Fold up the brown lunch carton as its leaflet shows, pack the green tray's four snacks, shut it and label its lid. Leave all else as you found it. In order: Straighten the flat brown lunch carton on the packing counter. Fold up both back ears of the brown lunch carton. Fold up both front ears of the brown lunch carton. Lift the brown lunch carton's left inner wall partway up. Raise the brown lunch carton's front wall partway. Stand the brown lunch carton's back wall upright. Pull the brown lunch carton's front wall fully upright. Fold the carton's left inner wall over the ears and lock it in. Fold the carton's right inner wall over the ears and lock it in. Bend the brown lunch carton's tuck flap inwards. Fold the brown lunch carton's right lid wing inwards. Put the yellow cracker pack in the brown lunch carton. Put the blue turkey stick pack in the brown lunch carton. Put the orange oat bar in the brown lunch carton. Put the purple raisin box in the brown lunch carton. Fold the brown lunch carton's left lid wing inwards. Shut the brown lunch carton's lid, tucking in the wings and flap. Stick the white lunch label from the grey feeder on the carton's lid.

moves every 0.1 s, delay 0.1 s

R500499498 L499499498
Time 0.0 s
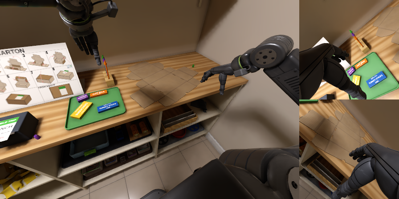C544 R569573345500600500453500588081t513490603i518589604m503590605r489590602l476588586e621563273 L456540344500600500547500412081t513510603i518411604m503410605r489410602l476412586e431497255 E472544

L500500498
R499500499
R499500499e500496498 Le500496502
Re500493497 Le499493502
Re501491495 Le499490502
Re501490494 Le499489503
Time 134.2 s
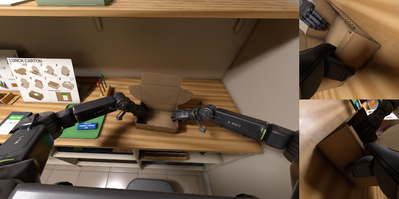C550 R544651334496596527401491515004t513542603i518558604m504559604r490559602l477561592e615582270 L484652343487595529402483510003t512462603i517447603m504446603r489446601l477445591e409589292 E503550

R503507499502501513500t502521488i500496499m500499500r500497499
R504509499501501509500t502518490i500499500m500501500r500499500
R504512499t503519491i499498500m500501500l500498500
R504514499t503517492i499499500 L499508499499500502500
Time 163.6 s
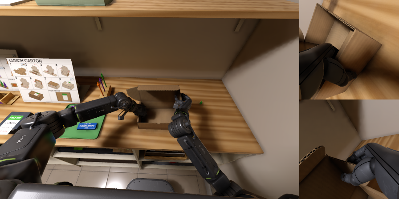C550 R540610347468526591594499533013t512526605i518552606m503552605r490552602l477554592e573626243 L488651342492596528401488512004t513471603i517454605m505455605r489457602l478458591e411589292 E503550

R491501500r499500500
Rr500501500
Rr500501500
R498500500
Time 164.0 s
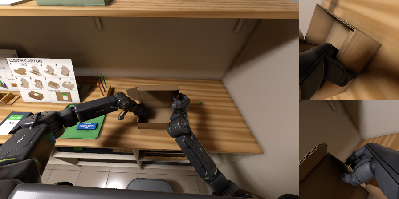C550 R538610347468526591594500533013t513526605i518553606m503552605r490552602l477554592e571627243 L488652342492596528401488512004t513471603i517454605m505455605r489457602l478458591e411589292 E503550

hold
hold
hold
R508500497t500497500i499500499m501502499r500504500l500504500 Lt500474488i499517492m500505498r501504498
R517500494t500491500i499507499m501509499r500509500l500509500 Lt500493498i500504498m500501499r500501500
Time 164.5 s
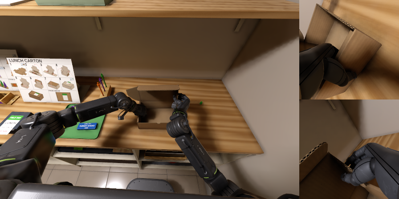C550 R539610347468526591594500533014t512526605i518553606m503552605r490553602l477555592e572627243 L488651342492596528401488512004t513471603i517454605m505455605r489457602l478458591e411589292 E503550

R522497484t500491500i499509499m501511499r500509500l500509500 Lt500501500i500499500m500499500r500499500l500499500
R522494476500499499500i500509499m500510500e525495480 Lt500501500i500498500m500498500r500498500l500498500
R518494473501495495500i500506499e533491478 Lt500501499i500498500m500498500r500498500l500497500
R515496476501491490500i501501501m499501501e541485480 L500498499t500501499i500498500m500497500r500498500l500497500
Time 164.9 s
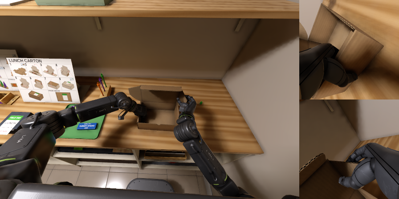C550 R546609341466526590593498536033t512517605i517563604m504564605r490562602l477563592e580625236 L488651342492596528401488512009t513474604i517452605m505453605r489455602l478457591e411589293 E503550

R511499484501487487500m499498501 L500491499t500505500i500493500m500493500r500492500l499492500
R508501492501484485500 L500480499t500512500i500488500m500487500r499483500l500486501
R506503497502483484500 L499467499t500515501i500483500m499484500r500483500l499479501
R506504498502484483500i500499500 L498456499t500517501i500481500m499483501r501483500l500478501
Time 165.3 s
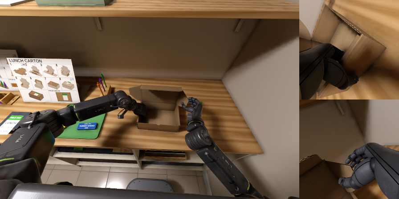C550 R549609337456532584584482551033t512517604i518562606m503562606r490562602l477564592e595618232 L488646342491596528401488512030t513483604i518441605m505441605r489441602l477443592e409587293 E503550

R506504498502484483500 L496449498t500517501i500481501m499481501r501482500l499479498
R506503498501484483500 L491449497t500517500i500482500m499480500r501479500l500482496
R505503498501483484500 L476459493500499500500t500517499i500486500m500480500r500482500l501487495
R505503498501483484500e532469506 L460472488i500490499l500490495
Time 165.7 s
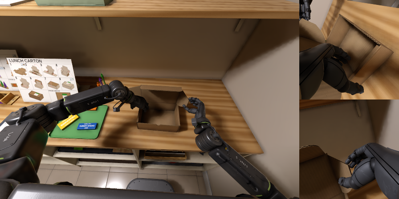C550 R550611336447540575567465566032t512517604i518562606m503562606r490562602l477564592e607608232 L484629342491595529401488512074t513504604i518418606m503417606r490418603l477418589e404580293 E503550

R505503498501484484500e530468506 L446487485500498500500i500493499r500493500l500494497
R505503498501484483500 L439496485500498499500r500495500
R504503498501484483500 L436502489500498499500
R505503498502484483500 L436505492500499498500
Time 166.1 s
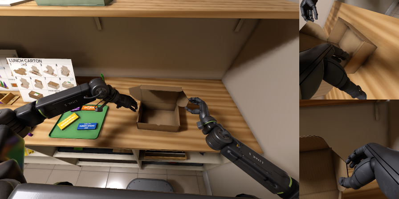C550 R552613336442551564544453577032t512517604i518562606m503562606r490562602l477564592e617597234 L464626337492595529401488509081t513510603i518413605m504411606r490410602l477413586e390575281 E503550

R505503498502484484500 L437507496500499498500
R505503499501483484500 L436508498501499497500
R505503499501483484500 L436509499501498497500
R505503498501484484500 L436509499502498497500
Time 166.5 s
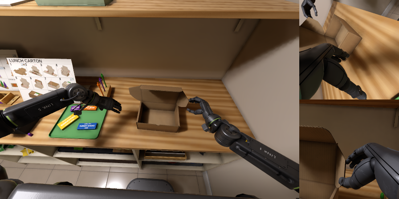C550 R554614335442561553517445582032t512517604i518562606m503562606r490562602l477564592e623588236 L442628336495595529401492508081t513510603i518413605m504411606r489409602l477413586e381570268 E503550

R505503498502484483500 L436508499502499497500
R505503498501484483500 L436508499502499498500
R504504498501483483500 L436508499501499498500
R505504498501484484500 L436509499501499497500
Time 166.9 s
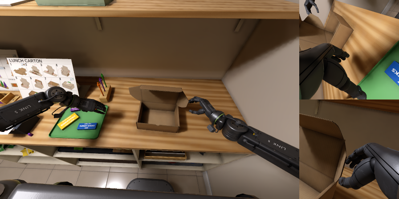C550 R555616335446572543489443581032t512517604i518562606m503562606r490562602l477564592e627579241 L419632336498595531400496506081t513510603i518413605m504411606r489409602l477413586e377565260 E503550

R504503498501484484500 L436508499502499497500
R505503498501484484500 L436508499502499497500
R505503498501483484500 L437508498502499498500
R505503498502483484500 L437509498501499498500
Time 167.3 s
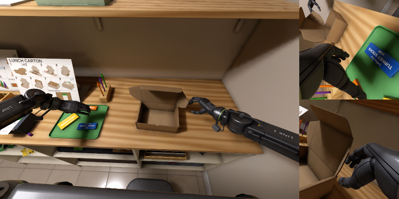C550 R557618334453582534462447576032t512517604i518562606m503562606r490562602l477564592e629569247 L397635336502594533400500505081t513510603i518413605m504411606r489409602l477413586e377565258 E503550

R505503498502484483500 L437509499501499498500
R505504497501484483500 L441508499501499498500
R505504498501484483500 L459505499501499499500
R505504498501484483500
